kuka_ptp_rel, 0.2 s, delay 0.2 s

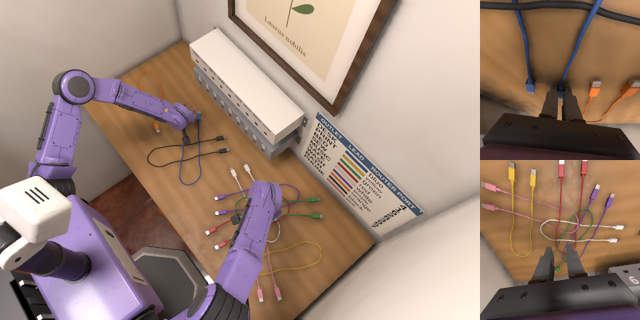R joints 148 10 26 101 -14 -59 51, 519 -137 173, 11 0 -99, 0 100 0, 26. L joints 124 38 23 100 -86 -62 132, 559 382 21, 29 42 -86, -82 58 1, 14. Torso joints 720. Base. Camera 273 -303 1220, 26 31 -91, 78 -63 1

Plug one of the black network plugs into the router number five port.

R: PTP_REL {A1 -0.08, A2 -0.07, A3 0.01, A4 -0.06, A5 0.00, A6 0.02, A7 0.01}
L: PTP_REL {A1 1.66, A2 0.99, A3 0.56, A4 0.58, A5 1.39, A6 -1.75, A7 -1.01}
L: GRIP(0.0)
